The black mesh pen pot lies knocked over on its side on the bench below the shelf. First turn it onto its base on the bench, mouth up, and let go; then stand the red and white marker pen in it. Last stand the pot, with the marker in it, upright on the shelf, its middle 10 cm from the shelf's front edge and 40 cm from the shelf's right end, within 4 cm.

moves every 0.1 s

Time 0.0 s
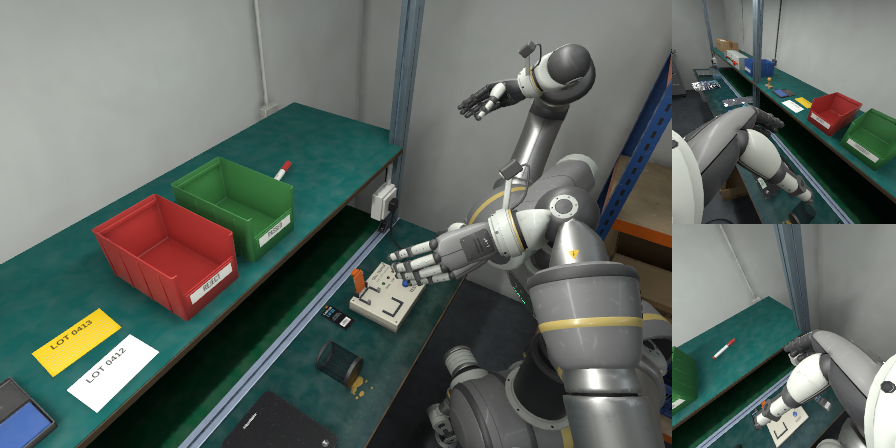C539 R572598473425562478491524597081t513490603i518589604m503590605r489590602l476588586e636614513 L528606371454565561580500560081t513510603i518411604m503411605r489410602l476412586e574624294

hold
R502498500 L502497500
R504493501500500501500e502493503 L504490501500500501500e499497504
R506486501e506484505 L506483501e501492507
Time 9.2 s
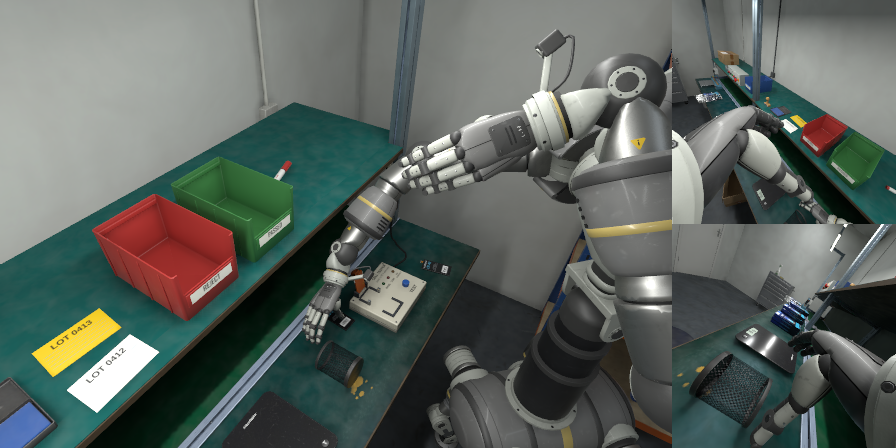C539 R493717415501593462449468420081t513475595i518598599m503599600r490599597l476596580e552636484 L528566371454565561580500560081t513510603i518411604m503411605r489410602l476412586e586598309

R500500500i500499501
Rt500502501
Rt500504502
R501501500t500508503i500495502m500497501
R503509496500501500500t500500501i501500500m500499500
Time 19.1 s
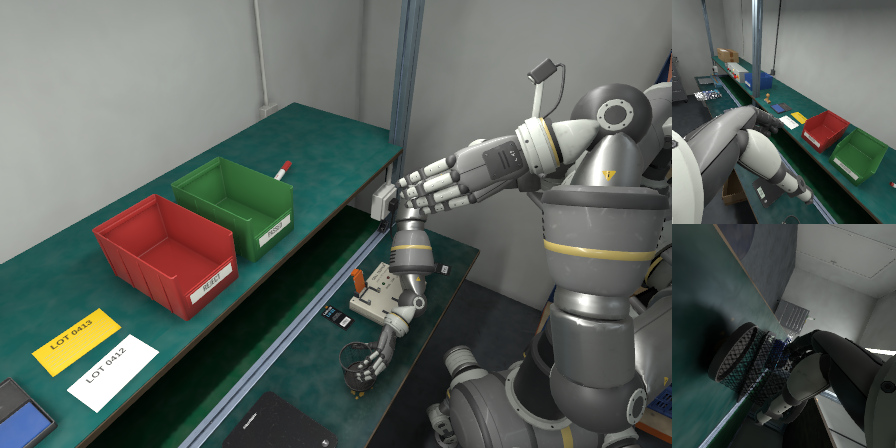C539 R511728399408538487514499401078t513492604i518582605m503581605r489581602l477575592e553655485 L528573371454565561580500560081t513510603i518411604m503411605r489410602l476412586e573614318

R501509498499501515500e506519490
R501507498499501512500e504514490
R501504499499501507500
hold
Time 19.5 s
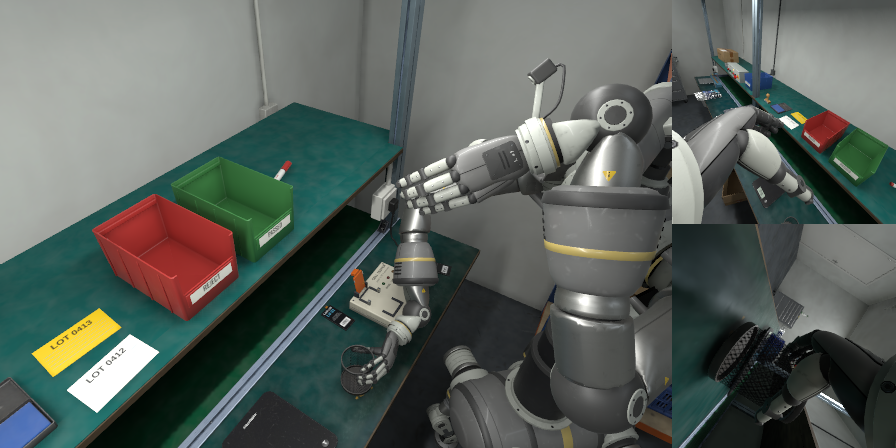C539 R512730398404525487513500401077t513492604i518582605m503581605r489581602l477575592e555662482 L528574371454565561580500560081t513510603i518411604m503411605r489410602l476412586e574614318

Rt498513503
hold
R500500500 L500500500
R500501501
R500503501
R500504500
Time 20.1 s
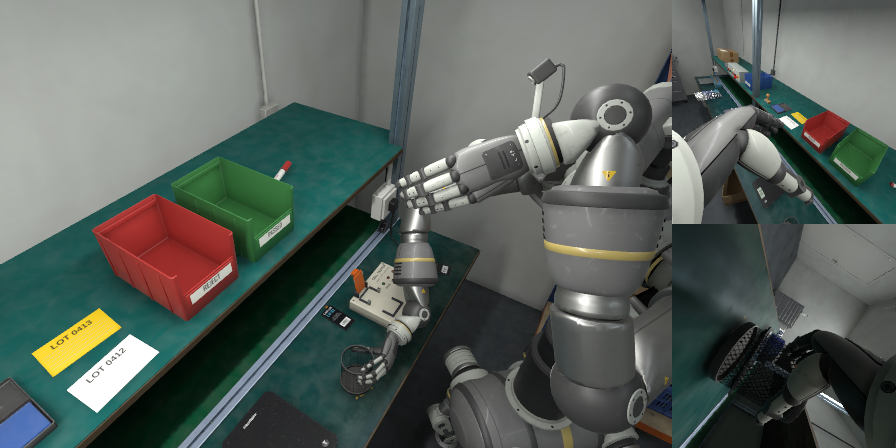C539 R511730398404524487513500401078t513492604i518582605m503581605r489581602l477575592e555662482 L528574371454565561580500560081t513510603i518411604m503411605r489410602l476412586e574614318

R500503499
R500502500
R500503500
R500503500
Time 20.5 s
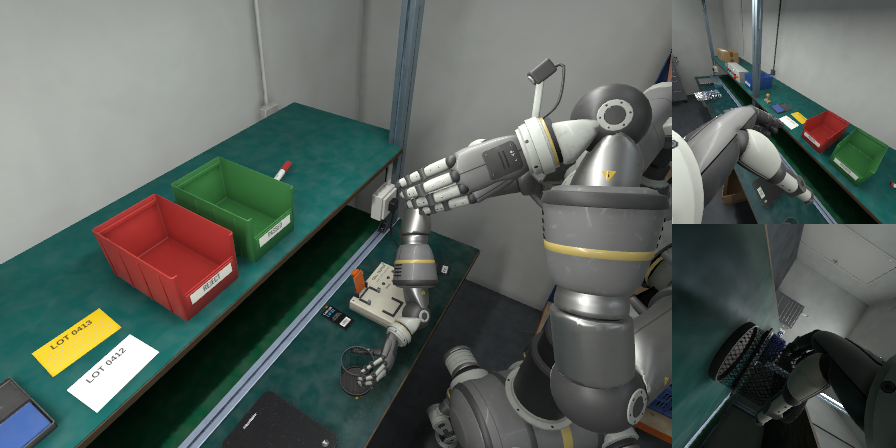C539 R511732398404524487513499401077t512492604i518582605m503581605r489581602l477575592e556663481 L528574371454565561580500560081t513510603i518411604m503411605r489410602l476412586e574614318

R500503500
R500504500
R500505501
R500500500t502513503r501496501
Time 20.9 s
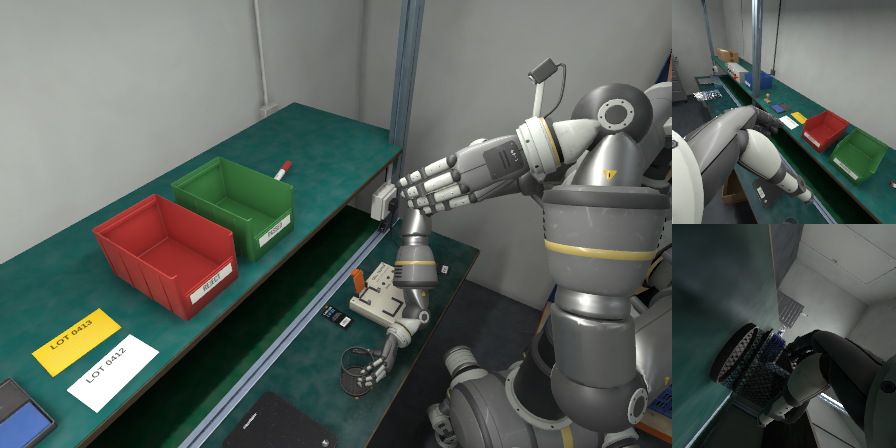C539 R511732398404524487513499401077t510492604i517582605m503581605r489581602l477575592e556664481 L529573371454565561580500560081t513510603i518411604m503411605r489410602l476412586e574614318

hold
hold
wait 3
R500500501t501509502i500492501m501496500r500498500
Rt500503501i500497500m500499500r500499500
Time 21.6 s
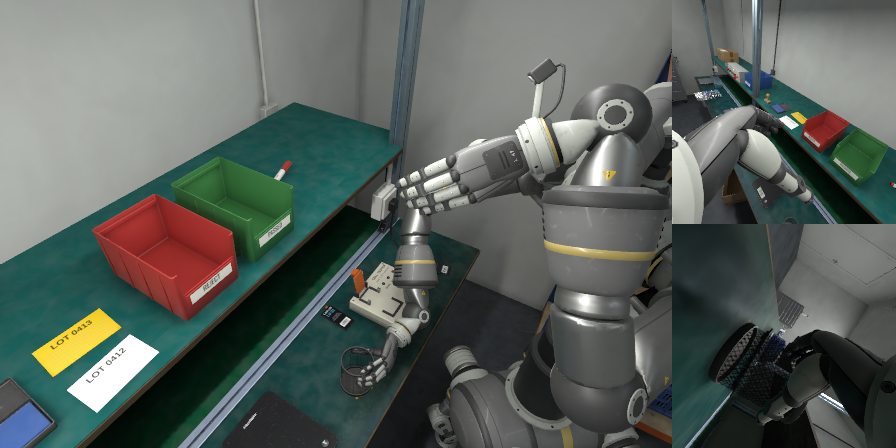C539 R511732398404524487513500401077t512492604i517582605m503581605r490581602l477575592e556663481 L529574371454565561580500560081t513510603i518411604m503411605r489410602l476412586e574614318

Rt500499500i500501500m500501500r500501500
Rl500501500
Rt500500499i500501500m500501500r500501500l500502499
R501499500t500499499m500501500r500501500
R509494501t500497498i500503500m500503500r500503500l500504499
R519489502t500492496i500508498m500508499r500507500l500506498
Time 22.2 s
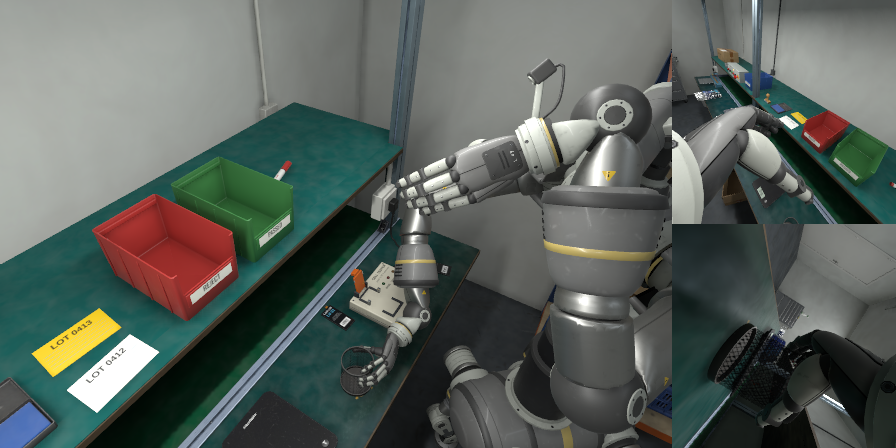C539 R512732398404524487513500401081t512490603i517584605m503583605r489583602l478574592e556663482 L528574371454565561580500560081t513510603i518411604m503411605r489410602l476412586e574614318

R527485503t500489495i500512495m500513496r500514496l499513494
R530484504t500491495l499513493e502494513
R528485504t500495498m500507497l499514492
R523487503t501499500r500503498l499510493
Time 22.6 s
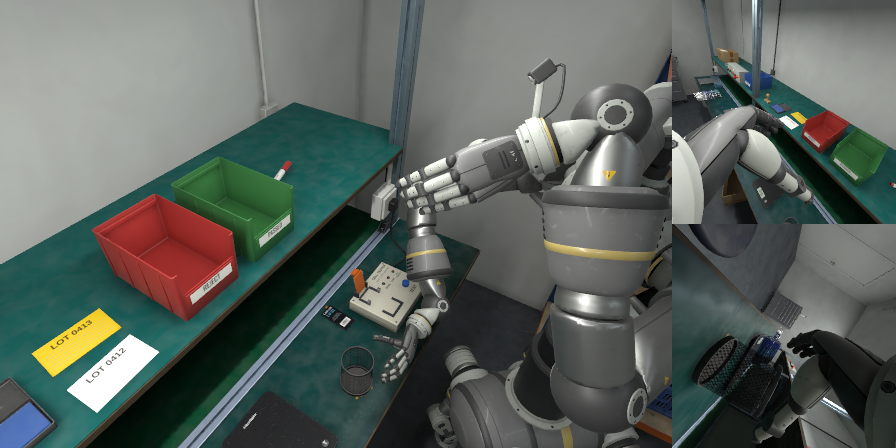C539 R524726400404525487513500401081t512479598i517596601m503596602r489596599l477586587e557661488 L529573371454565561580500560081t513510603i518411604m503411605r489410602l476412586e574614318

R514492501t501502501
Rl499505496
Rt500502501l500503498
Rl500503498
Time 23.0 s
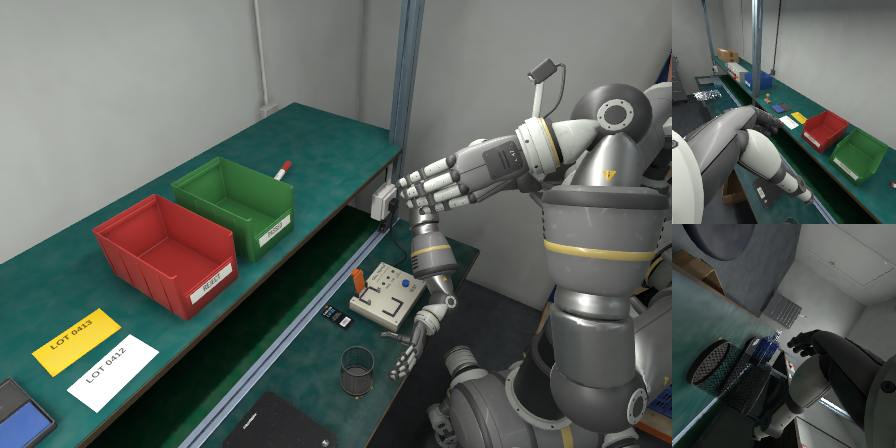C539 R528723400404524487513500401081t513481599i517597600m503598601r489598597l476594582e558661489 L528574371454565561580500560081t513510603i518411604m503411605r489410602l476412586e573614318

Rl500502498
Ri499499500m500494501r500498501
Rt500503502i498497502m500475499r500484503l500496503
Rt500506503i496494503m501450484r501451494l502470508
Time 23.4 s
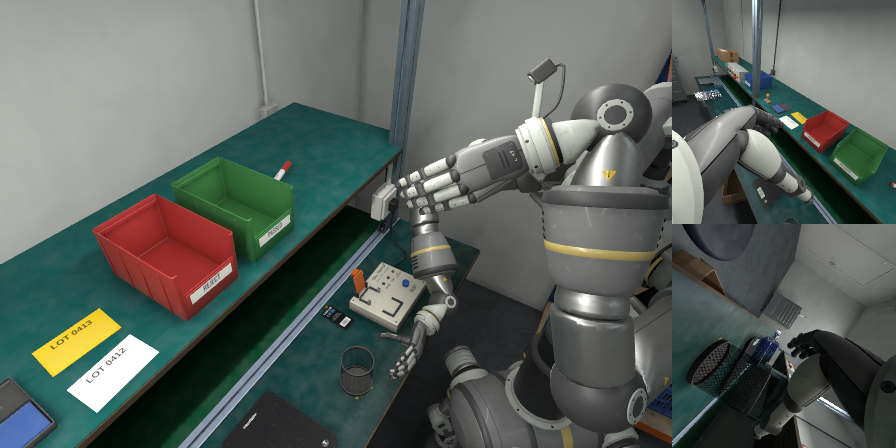C539 R528723400404524487513500401081t512483600i516595601m503581601r489588600l477591584e558661489 L528574371454565561580500560081t513510603i518411604m503411605r489410602l476412586e573614318

Rt500508504i496493504m502449467r502440468l505444492
Rm502467464r502457459l505447470
Rt500503501r501484466l502470463
Rl501494475
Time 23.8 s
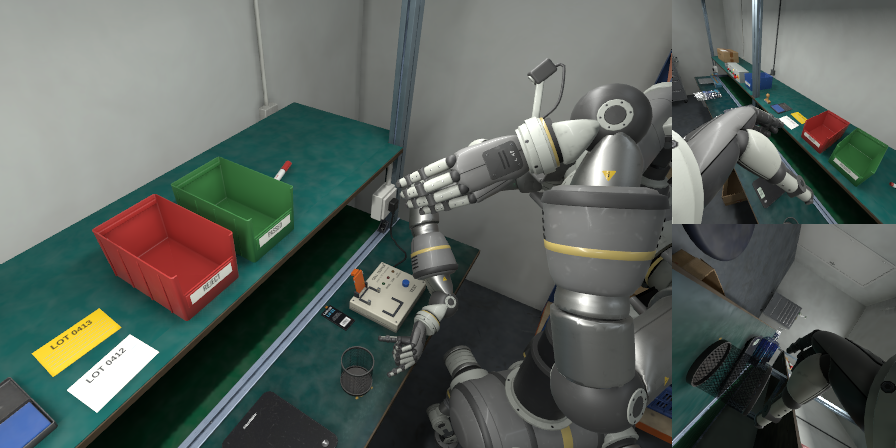C539 R528723400404524487513500401061t512490603i513589604m505538565r491534561l481532561e558661489 L528574371454565561580500560081t513510603i518411604m503411605r489410602l476412586e573614318

Rm500499497r500499495l501500490
Rr500500498
hold
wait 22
R497490502498503497500t500507502i500494502
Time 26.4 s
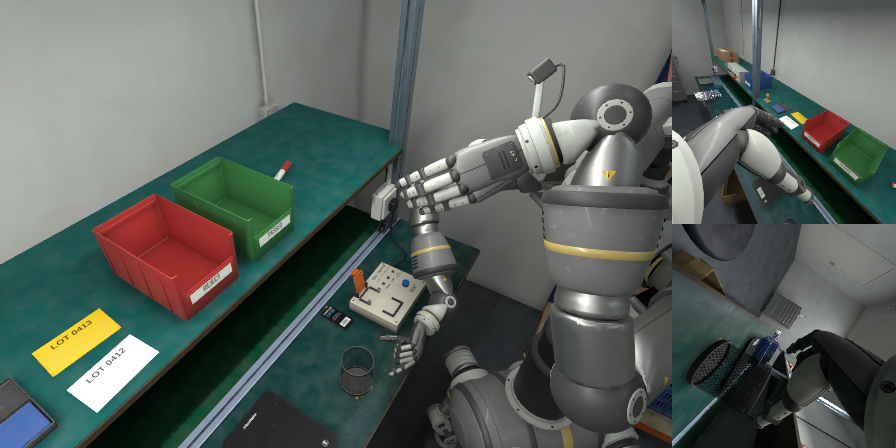C539 R528723400404524487513500401061t512489603i513589604m505537563r491534556l482532551e558661489 L528574371454565561580500560081t513510603i518411604m503411605r489410602l476412586e573614318

R494479505495507494500t500510502i500491502
R491470507493510492500t500513501i500488501e498484512
R490466510491511490500t500512500i500489500e498481513
R487461512490512490500t500510499i500491499e500479516
